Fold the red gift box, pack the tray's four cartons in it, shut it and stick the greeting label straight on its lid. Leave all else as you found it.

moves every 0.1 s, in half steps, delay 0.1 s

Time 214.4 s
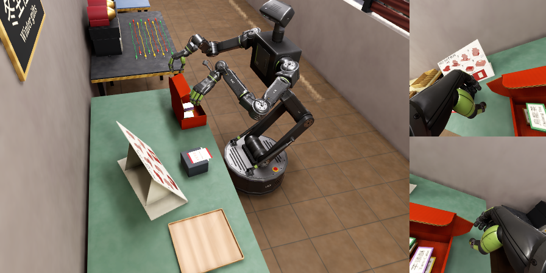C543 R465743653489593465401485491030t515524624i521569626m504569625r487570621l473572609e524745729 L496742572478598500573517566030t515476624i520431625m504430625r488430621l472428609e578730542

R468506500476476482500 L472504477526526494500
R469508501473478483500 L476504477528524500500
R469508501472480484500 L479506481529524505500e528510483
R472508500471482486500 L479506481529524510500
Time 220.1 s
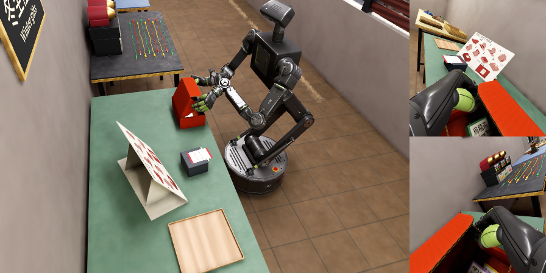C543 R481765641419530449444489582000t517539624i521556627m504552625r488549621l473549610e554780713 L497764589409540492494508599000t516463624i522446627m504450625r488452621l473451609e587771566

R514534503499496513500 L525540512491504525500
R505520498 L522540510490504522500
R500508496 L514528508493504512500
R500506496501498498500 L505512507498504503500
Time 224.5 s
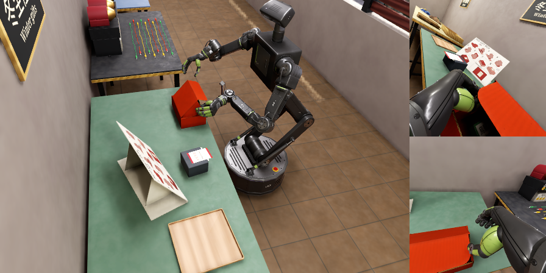C543 R488744647481587454402488518054t515512624i521581625m504581625r488582622l472584610e526750724 L501770591403524492495513599000t515463624i521448626m504449625r488452621l473451609e596776566

R488476452517470487500e467452456
R488478452517468487500
R491486451515468486500
R496500450515470486500
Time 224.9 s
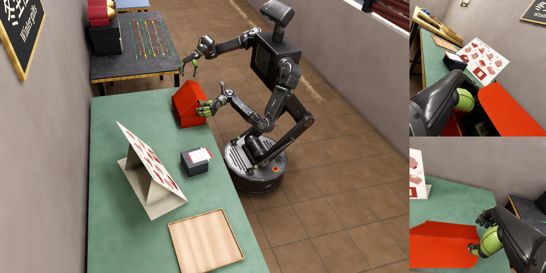C543 R486740637500593464400498494054t515512624i521581625m504581625r488582622l472584610e519741714 L501771590403524492495513599000t515463624i521448626m503449626r488452621l473451609e596775566

R502514448515470486500
R507526447514470483500
R510532450512470484500
R506520469508482491500
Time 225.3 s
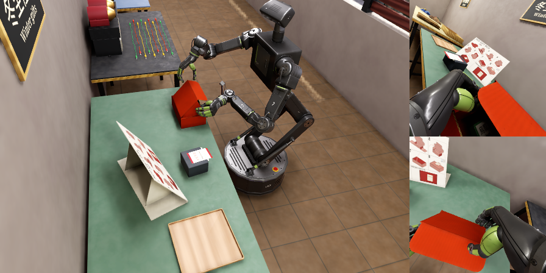C543 R487744625519596477405512472054t515512624i521581625m504581625r488582622l472584610e518738704 L501771590403524492495513599000t515463624i521448626m503449626r488452621l473451609e596776566

R503506490
L500500500498500499500
hold
R503500504 Lt499487496i499512495m501502499
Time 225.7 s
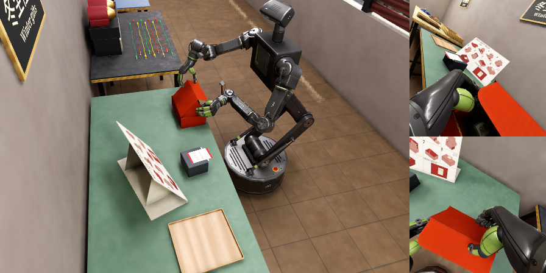C543 R487746623522596481407515468054t515512624i521581625m504581625r488582622l472584610e518738702 L501770590403524492495514599000t515463624i521448626m503449626r488452621l473451609e596775566

R511516504498502503500 L500502500t501475490i498518492m501505498r500501500
R519534506497502505500 Lt503466483i497524488m501508496r501503499
R523542508497502505500 Lt503466482m501507496
R518534508499502506500t500501500r500497500l500497500 Lt503465482i497525487m501508496
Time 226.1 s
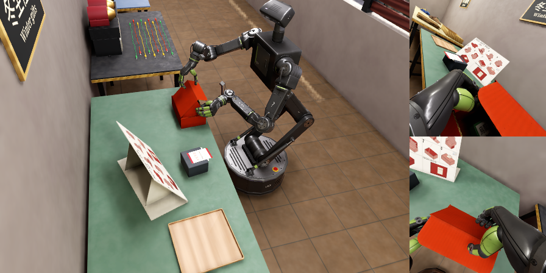C543 R490751624520596479406513469054t515512624i521581625m504581625r488582622l472584610e520743706 L501771590403524492495514599000t515462624i521449626m504450625r488453620l473451609e596776566

R513520505499502506500t500507500i500497500m500498500 Lt503466483
R506508501t500505500i500495500m500495500r500496500l500497500 L500500500t501474488i498520491m500506497
R502502501499500502500t500501500i500499500m500498500r500496500l500497500 Lt500491497i499507498m500502499r500501500
R502502501499500502500t500507500i500498500m500498500r500495500l500496500 Lt500501500i500499500m500499500r500499500l500499500
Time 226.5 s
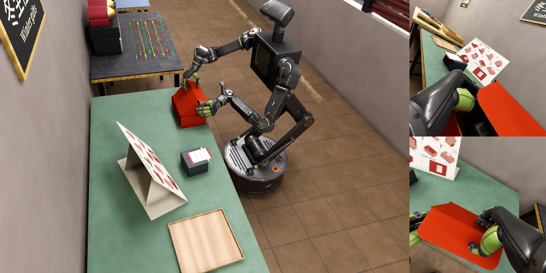C543 R492755624516596478405509470048t515516624i521578625m504580625r488579622l473581610e521745708 L501771591403524492495514599000t515462624i521448626m505450625r488453620l473451609e596776567

R504502500498500503500r500498499 Lt500503500i501493501m500497500r500496500l500496500
Lt500504500i500493501m500495500r500494500l500495500
R503500502 Lt500511499i500484499m500488499r500487501l499484501
L508498502t500509500i500485497m499487500l500487500
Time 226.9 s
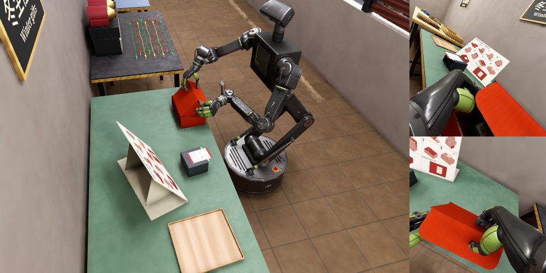C543 R492755624515596477405507469044t515519624i521577625m504579625r487578621l473577610e521746708 L501771590403524492495514599004t515466624i521446627m505447625r488450620l473448609e596776566

L541502514t500503500i500490498r499490501l500492500e530516508
R502502501501500503500 L578508525i500498500r499493500l501495499e562532517
R505506503497500514500 L595514531500502500500e583540524
R507508504492502526500 L588518531500506500500r500498500e580528513
